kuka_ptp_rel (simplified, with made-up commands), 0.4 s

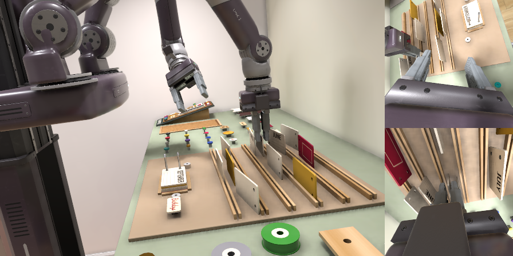R joints -13 46 25 77 0 31 109, 496 -85 64, 0 0 -100, -100 10 0, 11. L joints -5 19 32 127 104 45 -38, 332 13 168, 13 -70 -70, -84 30 -45, 70. Torso joints 751. Base. Camera 275 -832 292, 5 97 -23, 99 -9 -12

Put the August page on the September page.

R: PTP_REL {A1 -0.06, A2 0.53, A3 0.14, A4 -0.24, A5 -0.01, A6 -0.39, A7 0.07}
